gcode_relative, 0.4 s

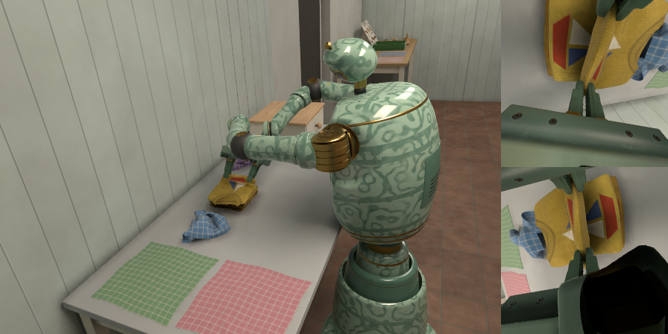R 507 90 871, 26 45 -85, 21 -89 -41, 7. L 614 106 872, 9 42 -90, -18 90 40, 6. Base. Camera -319 1124 1558, 56 -71 -43, -81 -58 -9

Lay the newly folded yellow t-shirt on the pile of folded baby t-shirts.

T1 G91 G1 X4.3 Y-19.5 Z-17.2 A-1.4 B0.0 C0.1 S4.7
T2 G91 G1 X4.3 Y-19.7 Z-16.0 A-1.3 B-0.4 C0.4 S4.3
